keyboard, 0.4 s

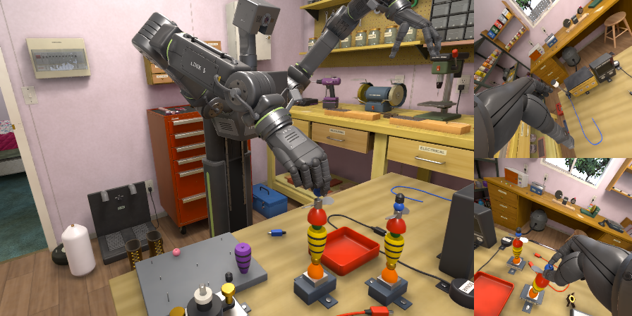R 126 203 443, 32 94 13, 41 -1 -91, 3, tips 13 28 104, 13 51 105, 5 37 53, -8 35 47, -18 35 43. L 473 -7 817, 0 100 0, -66 0 75, 81, tips 13 10 103, 18 -89 104, 3 -90 105, -11 -90 102, -24 -88 86. Base. Camera 419, -2 31 95, 100 5 0

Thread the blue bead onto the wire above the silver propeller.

R> f2 s1 x3
